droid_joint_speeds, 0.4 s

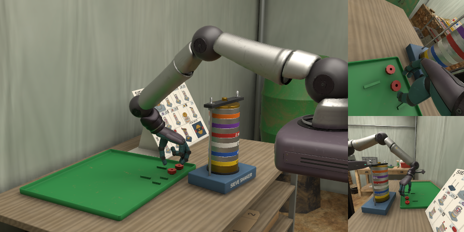R joints 7 77 -4 51 -25 78 141, 598 -177 57, 0 -1 -100, -74 -67 1, 46, tips 15 17 124, 24 77 126, 7 78 125, -10 40 66, -21 39 59. Torso joints 786. Base. Camera -113 1058 551, 48 -84 -23, -87 -50 0

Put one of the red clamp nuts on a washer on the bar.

[0.00, 0.07, 0.00, -0.11, 0.01, 0.05, -0.01, 0.53, 0.000, 0.000, 0.000, 0.000, 0.000, 0.000, 0.000, 0.000, 0.000, 0.000, 0.000, 0.000, 0.000, 0.000, 0.000, 0.000, 0.000, 0.000, 0.000]
